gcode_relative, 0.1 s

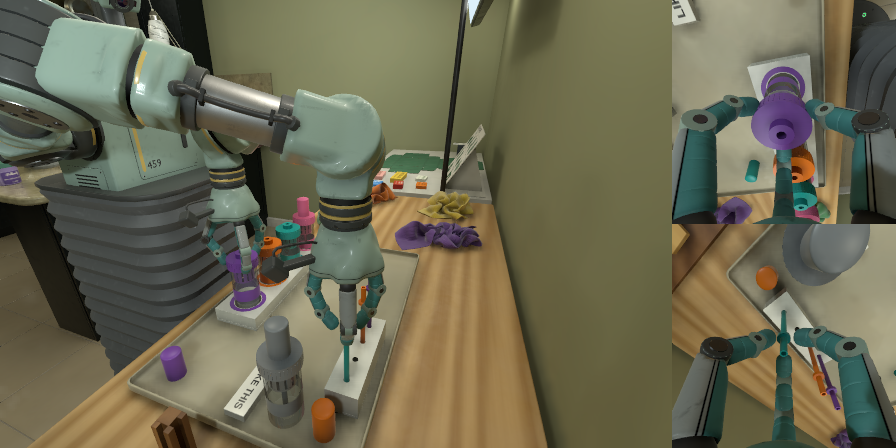R 626 -228 145, 0 0 -100, -39 92 0, 23, tips 0 -18 146, 17 10 146, -17 10 146. L 364 -109 134, 0 0 -100, -94 -34 0, 53, tips 0 32 146, 31 -18 146, -30 -18 146. Base. Camera 739 -537 431, -35 85 -39, 93 37 -2

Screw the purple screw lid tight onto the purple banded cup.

T1 G91 G1 X0.0 Y0.0 Z0.0 A0.0 B0.0 C0.0 S23.8
T2 G91 G1 X0.6 Y-0.8 Z-3.4 A0.0 B0.0 C0.0 S38.0
